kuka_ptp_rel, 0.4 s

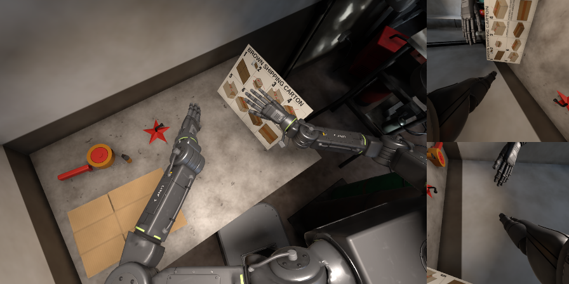R joints 36 29 -69 105 -35 -41 39, 558 3 1091, 84 -3 -54, 36 77 53, 25, tips 46 87 62, 23 120 82, 3 129 86, -15 121 82, -34 104 71. L joints 26 74 -42 121 29 -39 -16, 531 324 1136, 64 44 -63, -52 85 7, 23, tips 47 -87 63, 22 -118 85, 3 -128 86, -15 -122 82, -33 -103 71. Torso joints 921. Base. Camera 222 360 1821, 30 -18 -94, -30 -95 8

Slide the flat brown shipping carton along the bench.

R: PTP_REL {A1 -2.43, A2 -5.21, A3 3.15, A4 -1.78, A5 7.32, A6 -9.04, A7 2.46}
R: GRIP(24.7)
L: PTP_REL {A1 3.76, A2 -6.83, A3 -0.74, A4 -8.30, A5 12.98, A6 -2.93, A7 -0.06}
L: GRIP(23.5)
